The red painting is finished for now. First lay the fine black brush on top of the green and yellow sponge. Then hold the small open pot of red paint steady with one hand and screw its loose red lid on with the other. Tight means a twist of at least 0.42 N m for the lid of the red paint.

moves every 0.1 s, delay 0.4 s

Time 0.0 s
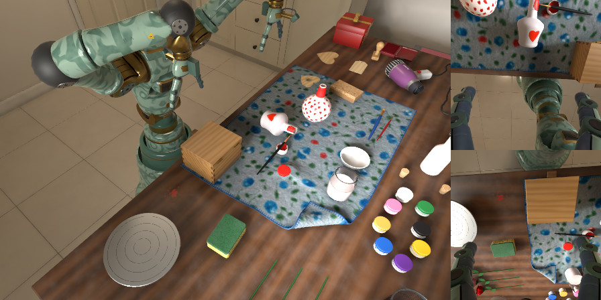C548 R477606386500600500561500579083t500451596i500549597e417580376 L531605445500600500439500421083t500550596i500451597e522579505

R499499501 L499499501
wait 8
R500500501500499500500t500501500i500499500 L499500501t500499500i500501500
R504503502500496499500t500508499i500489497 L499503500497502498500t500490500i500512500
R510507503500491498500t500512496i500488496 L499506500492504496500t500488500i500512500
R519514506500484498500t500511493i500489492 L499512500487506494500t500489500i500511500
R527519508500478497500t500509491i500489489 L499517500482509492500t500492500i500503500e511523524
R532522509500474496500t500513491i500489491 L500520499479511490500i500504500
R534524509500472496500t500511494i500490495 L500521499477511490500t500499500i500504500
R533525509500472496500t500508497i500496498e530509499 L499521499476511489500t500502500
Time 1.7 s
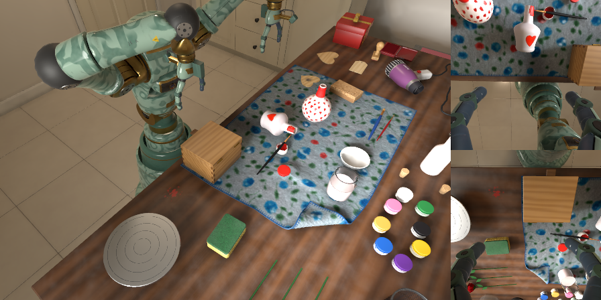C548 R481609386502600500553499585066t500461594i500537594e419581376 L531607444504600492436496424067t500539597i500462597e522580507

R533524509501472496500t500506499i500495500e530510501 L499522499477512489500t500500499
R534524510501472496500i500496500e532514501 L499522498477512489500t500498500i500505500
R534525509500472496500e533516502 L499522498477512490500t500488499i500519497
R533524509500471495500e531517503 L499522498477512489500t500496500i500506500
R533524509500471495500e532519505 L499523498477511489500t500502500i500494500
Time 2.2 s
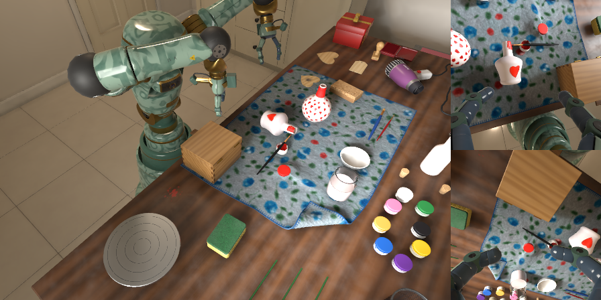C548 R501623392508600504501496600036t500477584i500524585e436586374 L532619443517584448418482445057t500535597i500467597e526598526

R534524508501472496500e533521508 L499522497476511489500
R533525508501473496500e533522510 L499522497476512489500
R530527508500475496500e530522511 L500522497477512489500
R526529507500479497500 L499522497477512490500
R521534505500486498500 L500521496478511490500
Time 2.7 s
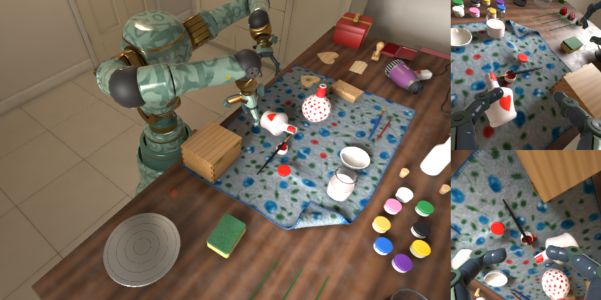C548 R520636397512599510450497586030t500480584i500520585e453596377 L532631441515550415405483473050t500531597i500471597e522617540

R516538504500493498500 L500518496479510490500e510497490
R512539503500497499500 L499514498484508493500
R509536502 L498509499490506496500
R506528502 L498504499495503498500
R503518501
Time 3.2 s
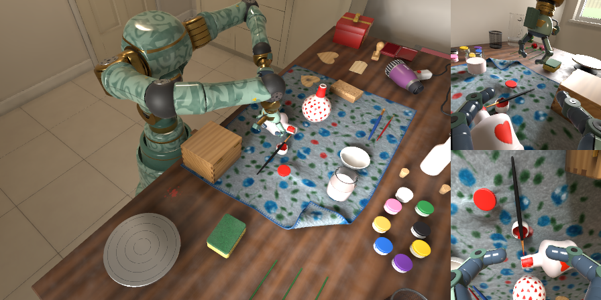C548 R533652400512598514425500566030t500480584i500520585e464605381 L533642439504513401400494495054t500532597i500468597e520623543

R500508500
hold
R498499500
hold
hold
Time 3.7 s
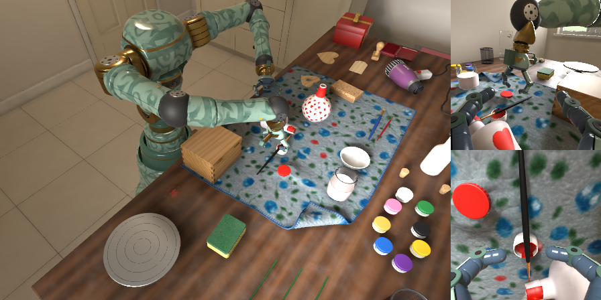C548 R537667401512598515424500565030t500480584i500520585e470615384 L532645438497500400400500503054t500532597i500468597e523622539

hold
L498498500
R497498500
L498498500
hold
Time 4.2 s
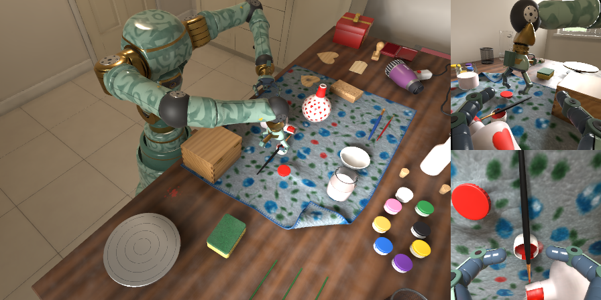C548 R537667401512598514424500565030t500480584i500520585e470616384 L532645438497500400400500503054t500532597i500468597e523622539

hold
hold
R499503501t500502500i500496500
R499509501
R500515501t500502500
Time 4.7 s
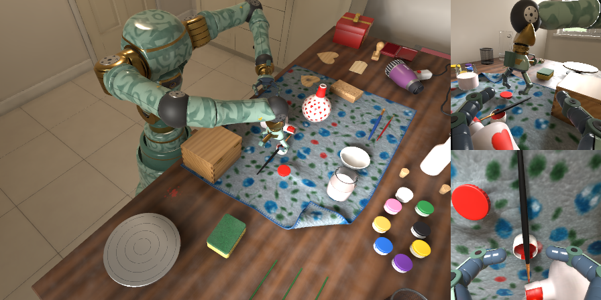C548 R537667401512598514424500565030t500480584i500520585e470615384 L532645438497500400400500503054t500532597i500468597e523622540

R501519502t500500499i500497499
R501519502t500505498i500490496e505510505
R501516502t500501500i500496499e504508505
R500510501t500505499i500492497
R499505501t500499501i500505502
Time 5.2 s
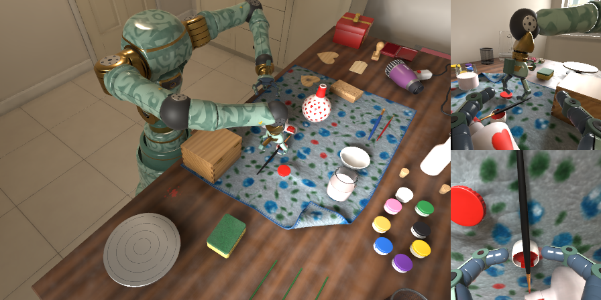C548 R538673402512598515424500565024t500482584i500516585e471619385 L532645438497500400400500503054t500532597i500468597e523622540

R499502501t500499501
hold
hold
R498499500
Rt500507500i500495500
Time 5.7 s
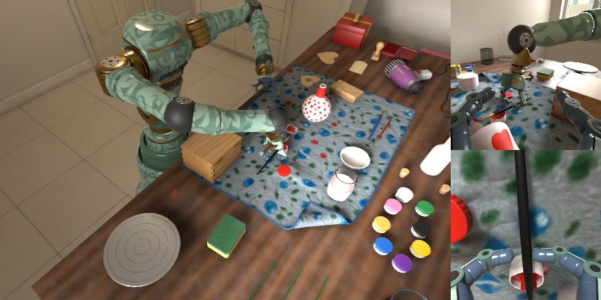C548 R538679402512598515424500565018t500484584i500513584e472622386 L532645438497500400400500503054t500532597i500468597e522623540

Rt500506500i500495500
Rt500505500i500495500
Rt500502500i500495500
Rt500502500i500495500
Rt500502500i500495500
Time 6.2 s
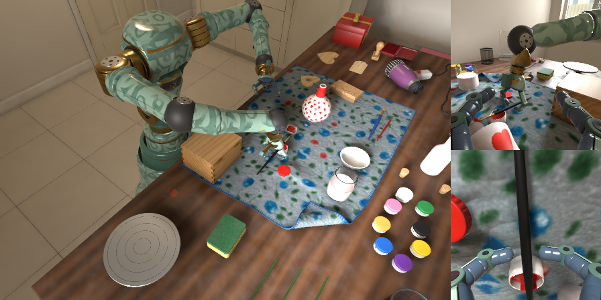C548 R538679402512598514424500565016t500487584i500514585e472622386 L532645438497500400400500503054t500532597i500468597e523623540

Rt500503500i500495500
Rt500500499i500499499
Rt500502498i500495497
Rt500504497i500493495
hold
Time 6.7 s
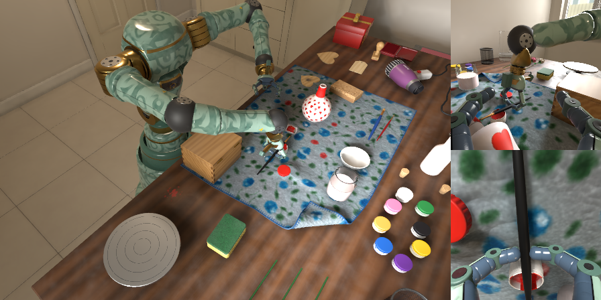C548 R538679402512598514424500565005t500491585i500507585e472622386 L532645438497500400400500503054t500532597i500468597e523623540

Ri500493496
Rt500504498
R498496499
R497492498
R494486494
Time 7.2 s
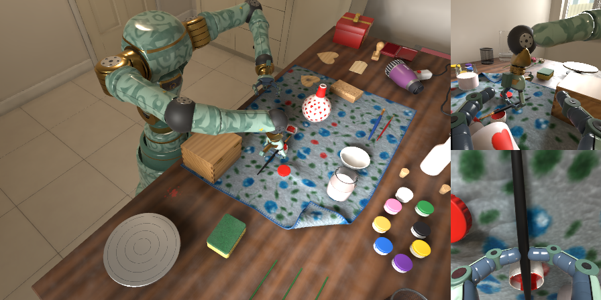C548 R538679402512598514424500565004t500491584i500506584e472622386 L532645438497500400400500503054t500532597i500468597e523623540

R491481488
R486478478500502500500
R481480470499503501500
R477486463498503502500e481489484
R475492459498504502500
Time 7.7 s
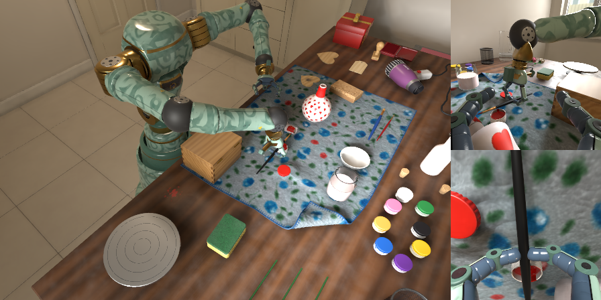C548 R537673400512598514424500565004t500491584i500506584e470619383 L532645438497500400400500503054t500532597i500468597e523623540

R473496457497506503500 L499499500
R472499456497507504500
R472500455497507504500
R472500455497506503500e483499490
R472499455496506503500e484498492
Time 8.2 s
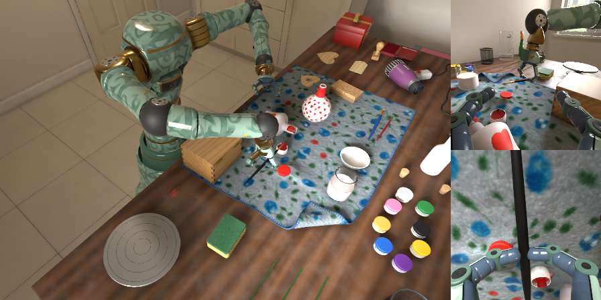C548 R525667379510599510429500571004t500491584i500506584e458614374 L532645438497500400400500503054t500532597i500468597e523623540

R473499455496507504500e489502494
R474500456497507504500e491504496
R474501458497506503500e493505496 L499499500
R477502464498504502500e495505498
R480503470499502501500
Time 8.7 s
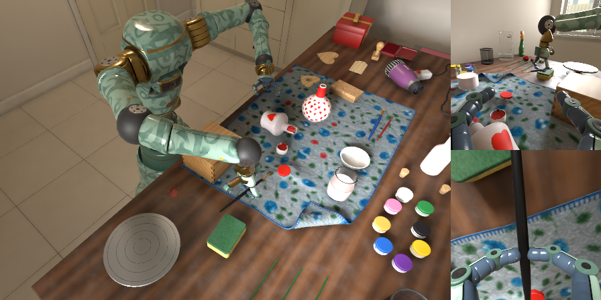C548 R511667355504600503439500579004t500491584i500506584e448614368 L532645438497500400400500503054t500532597i500468597e523623540

R486503479
R491503487
hold
hold
R499499501
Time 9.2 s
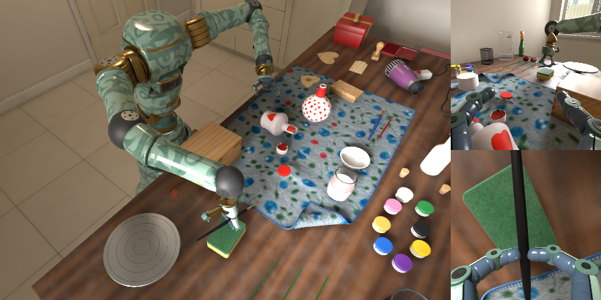C548 R500669336501600500444500583004t500491584i500506584e445616366 L532645438497500400400500503054t500532597i500468597e523623540

hold
hold
hold
hold
R500499502
